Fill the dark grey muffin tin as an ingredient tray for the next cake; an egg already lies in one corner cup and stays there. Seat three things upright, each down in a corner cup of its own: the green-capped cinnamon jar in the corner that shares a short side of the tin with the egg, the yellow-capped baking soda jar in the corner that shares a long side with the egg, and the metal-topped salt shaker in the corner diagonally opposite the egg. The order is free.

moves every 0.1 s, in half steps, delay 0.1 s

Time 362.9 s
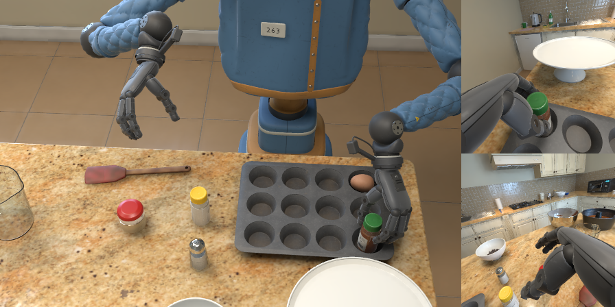C549 R453724464536575445420494440076t517499624i528591625m506592625r483592621e407732551 L567762425462588473445502583040t517482624i526427625m506425625r486432621e632728509

R552574461532504510500t500504500m500499500e538492426 Lt500508500i501492500m500492500r499488500
R549574464525504508500t500516501i499492501m500495500e527478439 L503492505t500513500i501487500m500488500r498483500
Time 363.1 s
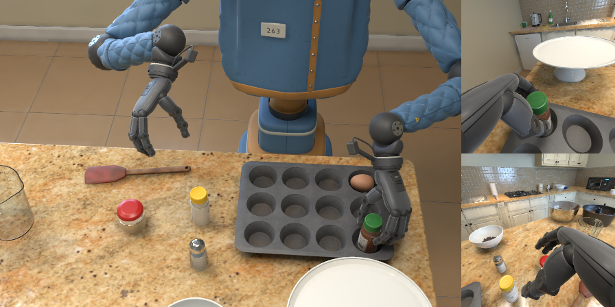C549 R458731461533581452420497440073t517501624i528590625m506591625r483591621e410732546 L567762425462588473445502583042t517483624i526425625m506424625r485430621e632728509

R540564471514502505500t500502500i500499500m500499500e516478460 L509474510t500512500i501487500m500488500
R530548480i500501500e508484477 L519454516i501491500r499488500
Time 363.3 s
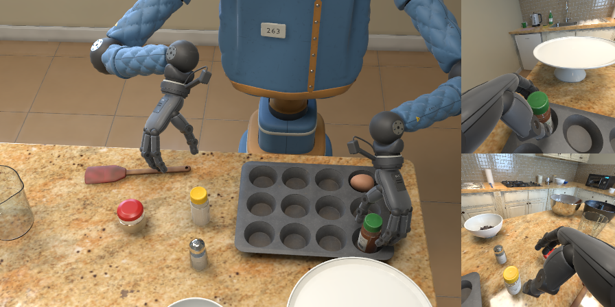C549 R463739457530586458419500441063t517508624i527586625m506589625r484590621e413730540 L568761425462588473445502583058t517491624i527417625m506416625r484419621e632728510

R516524492500500500500e503492489 L529430523
L535416530
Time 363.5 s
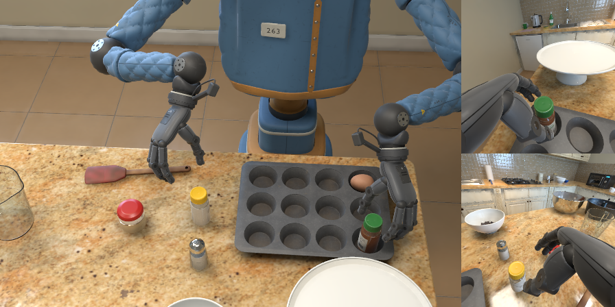C549 R465744455529586459419500442067t517505624i527588625m506590625r484590621e414728537 L570755427462588473445502583068t517495624i527411625m506411625r484412621e635727510

R501496502 L533410539e537458507
L529414546
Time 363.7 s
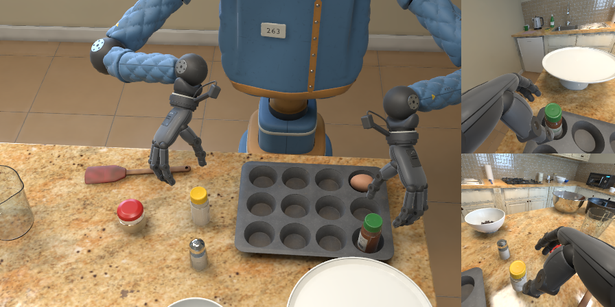C549 R465744455529586459419500442069t517504624i527589625m506590625r484590621e414728536 L574745430462588472445502583069t517496624i527411625m506411625r484410621e639723511

L520430544
L510452539
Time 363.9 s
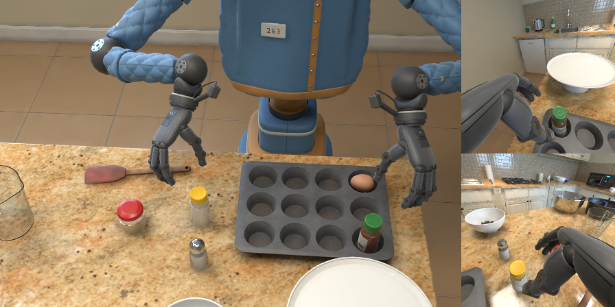C549 R465744455529586459419500442069t517504624i527589625m506590625r484590621e414728537 L577736435462588472444502583069t517496624i527410625m506411625r484410621e644718512

L504474524
R501498502
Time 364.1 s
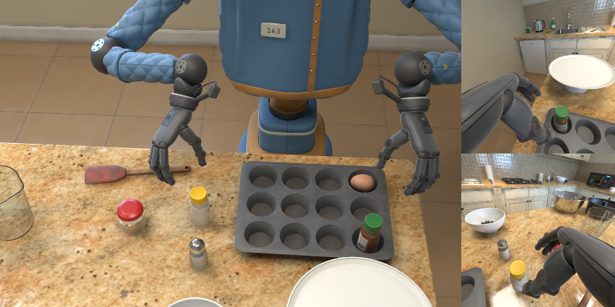C549 R465744455529586459419500442069t517504624i527589625m506590625r484590621e414728537 L578732439462588472444502583069t517496624i527410625m506411625r484410621e646716513

hold
hold
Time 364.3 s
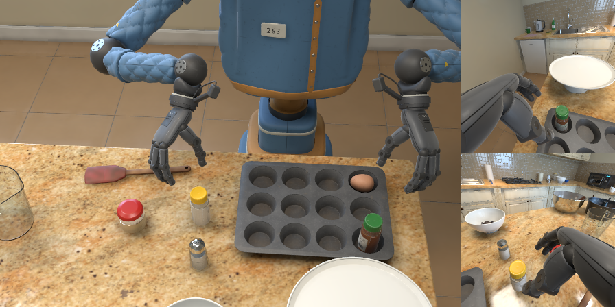C549 R465744455529586459419500442069t517504624i527589625m506590625r484590621e414728537 L578732439462588473445502583069t517496624i527410625m506411625r484410621e646716513

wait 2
R501496504 L499496502
R499494504 L497496503
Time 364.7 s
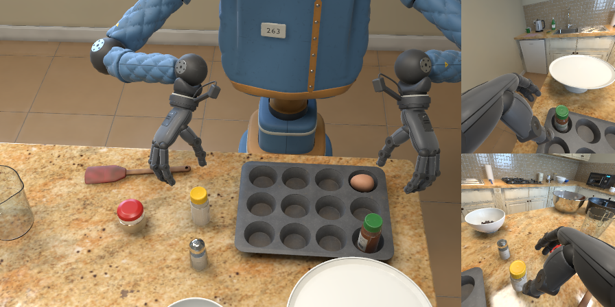C549 R466744455529586459419500442069t517504624i527589625m506590625r484590621e414728537 L578732439462588473445502583069t517496624i527410625m506411625r484410621e646716513

R499494504
hold
